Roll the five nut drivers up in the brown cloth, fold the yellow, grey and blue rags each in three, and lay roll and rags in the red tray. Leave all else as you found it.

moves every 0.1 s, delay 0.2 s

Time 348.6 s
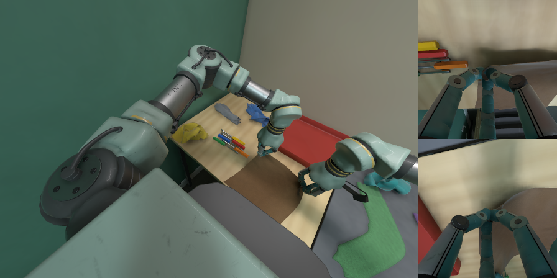C551 R594631297500600499401500490000t500499647i503509647m487506644e627552239 L560629335499600500596501472000t500506648i508494649m494497648e496545351

L503504504501499499500
R500501501
L499499499
hold
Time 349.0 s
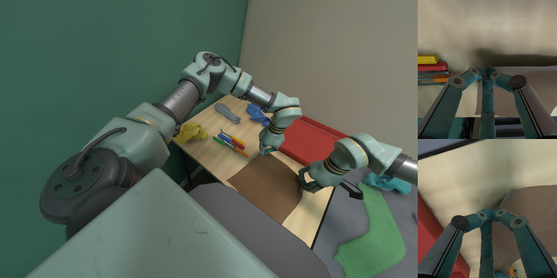C551 R597634301500600500400500495000t500499647i503509647m487506644e626553241 L563633339499600500597501474000t500506648i508494649m494497648e498548350

hold
R502500502500502500500 L501501501500499500500
R506502505500503500500 L502504503500498500500
R509504509500504500500 L503506505500497500500
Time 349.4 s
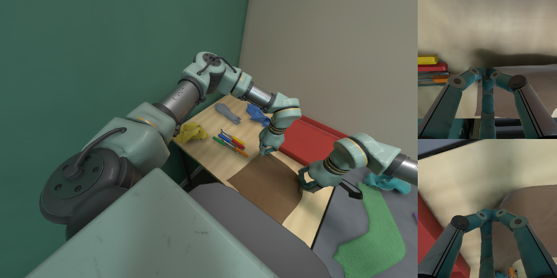C551 R597635301500600500400500495000t500499647i503509647m487506644e626553241 L563633339500600501597501474000t500506648i508494649m494497648e498548350

R510505511500505500500 L503507506500496500500
R510506512500505500500 L504508507500496500500
R510506512501505500500 L504509508500495500500
R510507511501505500500 L505509508500495500500
